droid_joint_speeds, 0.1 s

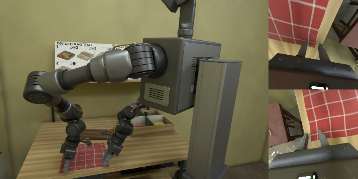R joints 49 -11 -106 79 -38 -47 94, 333 200 28, 24 41 -88, 87 -50 0, 36. L joints 71 41 -122 99 -55 -34 28, 426 373 26, 12 23 -97, -87 50 0, 36. Torso joints 869. Base. Camera -350 705 614, 68 -70 -22, -71 -70 4

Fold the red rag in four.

[-0.04, -0.01, -0.08, -0.12, 0.15, 0.07, -0.10, 0.67, -0.10, -0.02, -0.01, -0.15, 0.14, 0.01, -0.13, 0.67, 0.000, 0.000, 0.000, 0.00]
